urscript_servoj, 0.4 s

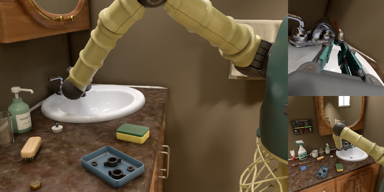R joints 120 3 -42 101 121 56 -48, 520 -783 82, -55 -81 -18, -83 53 18, 23. Torso joints 506. Camera 1003 317 397, -57 -76 -31, -80 60 1
servoj([2.0885, 0.0569, -0.7378, 1.7541, 2.1138, 0.9691, -0.8408])
rq_move(202)
set_torso([0.506])

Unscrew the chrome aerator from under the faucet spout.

servoj([2.0085, 0.1948, -0.6949, 1.4739, 2.3585, 1.3984, -1.0286])
rq_move(255)
